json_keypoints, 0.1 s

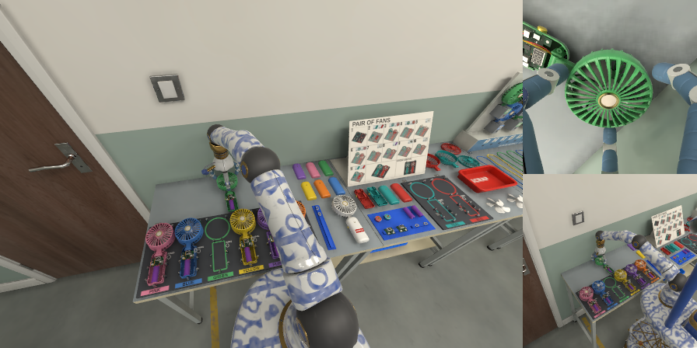R 680 164 40, 1 -1 -100, 100 7 1, 99, tips 0 -56 147, 50 29 147, -51 29 147. Base. Camera 41 135 729, 67 -14 -73, -20 -98 0
{"arm": {"points": [678.9, 165.1, 159.5, 620.6, 159.8, 39.1, 739.3, 167.6, 40.0], "thumb": [0.0, -56.0, 146.9], "index": [49.8, 28.6, 146.7], "middle": [-51.0, 29.5, 146.9]}, "base": [0.0, 0.0, 0.000]}

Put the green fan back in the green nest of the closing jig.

{"arm": {"points": [679.0, 165.1, 159.6, 624.4, 160.1, 39.1, 735.8, 167.4, 40.1], "thumb": [0.0, -55.1, 146.9], "index": [44.9, 26.1, 146.7], "middle": [-46.0, 27.0, 146.9]}, "base": [0.0, -0.1, 0.000]}
